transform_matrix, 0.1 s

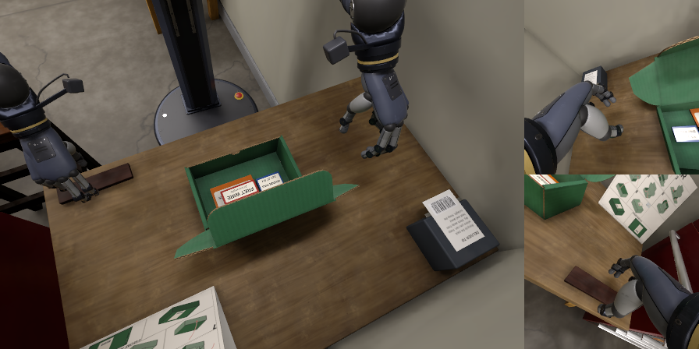R 483 -334 47, 0 0 -100, 99 10 0, 67, tips 15 6 124, 24 87 125, 6 88 125, -10 41 66, -21 40 59. L 647 211 184, 3 -17 -98, -93 -36 3, 47, tips 15 -16 125, 24 -78 126, 7 -78 125, -10 -40 66, -21 -39 60. Base. Camera 829 -73 631, -35 18 -92, 35 94 5
right matrix: -0.101 0.995 -0.004 0.483 0.995 0.101 0.001 -0.334 0.001 -0.004 -1.000 0.047; gripper: 0.067; thumb: 0.015 0.006 0.124; index: 0.024 0.087 0.125; middle: 0.006 0.088 0.125; ring: -0.010 0.041 0.066; little: -0.021 0.040 0.059
left matrix: 0.362 -0.932 0.032 0.647 -0.916 -0.362 -0.174 0.211 0.173 0.034 -0.984 0.184; gripper: 0.047; thumb: 0.015 -0.016 0.125; index: 0.024 -0.078 0.126; middle: 0.007 -0.078 0.125; ring: -0.010 -0.040 0.066; little: -0.021 -0.039 0.060
base: 0.000 0.000 0.000

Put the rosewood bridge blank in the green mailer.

right matrix: -0.100 0.995 -0.003 0.483 0.995 0.100 0.000 -0.334 0.000 -0.003 -1.000 0.027; index: 0.024 0.088 0.125; middle: 0.006 0.087 0.125; little: -0.022 0.040 0.058
left matrix: 0.362 -0.932 0.032 0.647 -0.916 -0.362 -0.174 0.211 0.174 0.034 -0.984 0.184; gripper: 0.048; thumb: 0.015 -0.015 0.125; middle: 0.007 -0.078 0.126; ring: -0.010 -0.040 0.065
